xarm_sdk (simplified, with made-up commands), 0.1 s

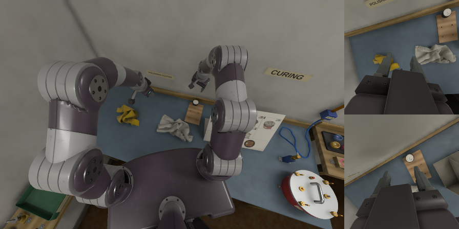R 556 -298 235, 28 -6 -96, -71 -68 -17, 66. L 505 28 322, 43 -16 -89, -73 -64 -24, 53. Base. Camera 8 -14 890, 49 -10 -87, -20 -98 0
right.set_servo_cartesian([555.6, -298.2, 235.2, -170.2, -13.2, -48.6])
right.set_gripper_position(598)
left.set_servo_cartesian([505.0, 28.3, 321.7, -165.1, -23.0, -54.6])
left.set_gripper_position(476)
base.move(0.0, 0.0, 0.0)

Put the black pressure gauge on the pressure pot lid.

right.set_servo_cartesian([550.4, -311.9, 180.2, -175.2, -8.5, -42.2])
left.set_servo_cartesian([505.3, 28.0, 321.5, -165.1, -22.9, -54.6])
base.move(-0.1, 0.0, 0.0)
